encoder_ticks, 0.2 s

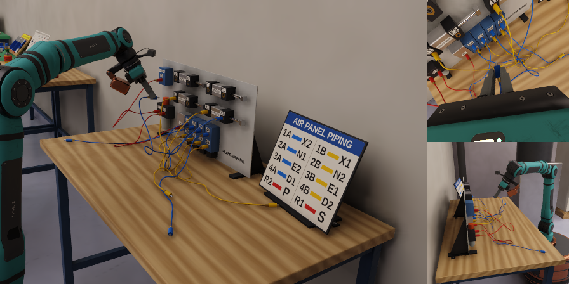R joints -49 3 84 -29 78 -116, 588 452 263, 53 -12 -84, -20 -98 1, 13. Base. Camera 193 -1059 617, 38 87 -32, 92 -38 5
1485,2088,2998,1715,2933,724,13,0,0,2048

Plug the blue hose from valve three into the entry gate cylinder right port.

1513,2117,2967,1767,2848,563,0,0,0,2048
